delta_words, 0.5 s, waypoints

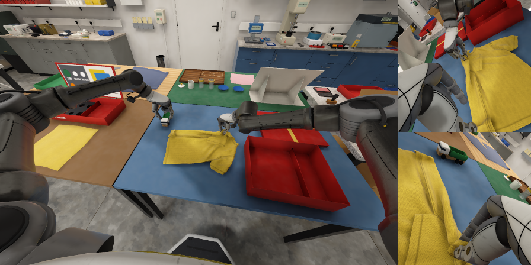R 141 571 561, 0 100 0, -65 0 76, 0, tips 16 37 135, 18 56 136, 7 49 68, -11 47 60. L -180 453 550, 0 100 0, -99 0 -12, 21, tips 14 -24 134, 16 -77 135, 7 -47 80, -11 -43 71. Base. Head 9 46. Camera 626, 0 72 69, 100 0 0

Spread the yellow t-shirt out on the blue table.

R right 9 up 9 away 32 ccw 2 open 1t502515495i503486495m500499500r500499500 L right 0 close 1t500500500i500500500m500500500r500500499 B500500500 E500500
